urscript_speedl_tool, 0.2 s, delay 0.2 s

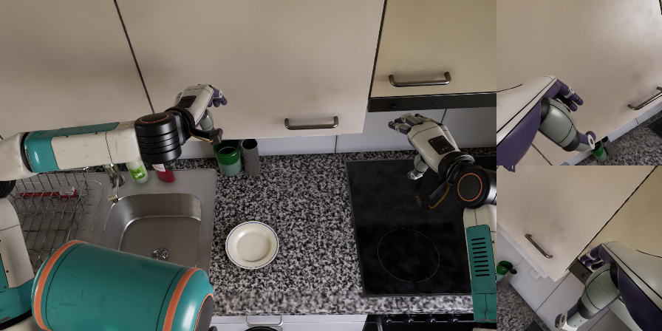R 266 747 620, -18 82 54, -27 -57 78, 93, tips 15 -10 122, 21 103 119, 4 105 123, -13 105 119, -28 102 98. L -118 673 676, 30 87 38, -9 42 -90, 50, tips 15 -14 122, 21 -80 123, 4 -77 123, -12 -78 120, -28 -79 107. Camera 1362, -6 78 62, 100 8 0

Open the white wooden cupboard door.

speedl(in_tool([0.000, 0.000, 0.000, 0.00, 0.00, 0.00]), a=5) # right
rq_move(0) # right
set_thumb([0.000, 0.000, 0.000]) # right
set_index([0.000, 0.000, 0.000]) # right
set_middle([0.000, 0.000, 0.000]) # right
set_ring([0.000, 0.000, 0.000]) # right
set_little([0.000, 0.000, 0.000]) # right
speedl(in_tool([0.122, 0.011, 0.188, 0.58, 0.36, 0.13]), a=5) # left
rq_move(173) # left
set_thumb([0.000, -0.022, 0.000]) # left
set_index([0.000, 0.024, 0.000]) # left
set_middle([0.000, 0.006, 0.000]) # left
set_ring([0.000, 0.017, 0.000]) # left
set_little([0.000, 0.005, -0.002]) # left
